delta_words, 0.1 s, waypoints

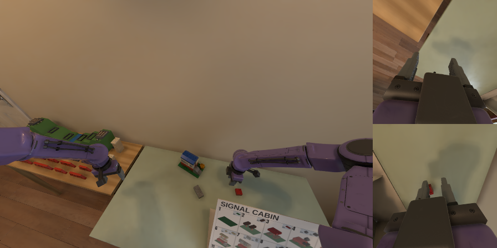R 255 700 326, 0 100 1, 15 -1 99, 31. L -370 627 302, 0 100 0, 98 0 20, 73. Base. Camera 769, 0 65 76, 100 0 0

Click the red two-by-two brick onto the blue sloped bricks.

R right 39 down 15 near 38 ccw 6 L right 0 tipaway 0 B500500499
